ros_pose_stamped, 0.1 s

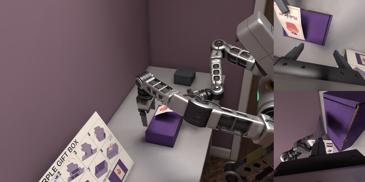R 463 9 148, 86 46 -23, -26 0 -97, 0. L 559 125 162, 0 -14 -99, 2 99 -14, 100. Base. Camera 211 1065 960, 33 -77 -55, -94 -34 -7
right_pose: {position: {x: 0.4630, y: 0.0091, z: 0.1481}, orientation: {x: -0.646, y: 0.444, z: -0.287, w: 0.550}}
right_gripper: {position: 0.0002}
left_pose: {position: {x: 0.5586, y: 0.1255, z: 0.1619}, orientation: {x: -0.012, y: -0.997, z: 0.072, w: 0.001}}
left_gripper: {position: 0.1002}
base: {forward: 0.0000, left: 0.0000, turn_left: 0.000}

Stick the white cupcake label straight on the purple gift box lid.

right_pose: {position: {x: 0.4632, y: 0.0088, z: 0.1483}, orientation: {x: -0.646, y: 0.444, z: -0.286, w: 0.551}}
right_gripper: {position: 0.0000}
left_pose: {position: {x: 0.5589, y: 0.1256, z: 0.1616}, orientation: {x: -0.012, y: -0.997, z: 0.072, w: 0.001}}
base: {forward: 0.0001, left: 0.0000, turn_left: 0.000}
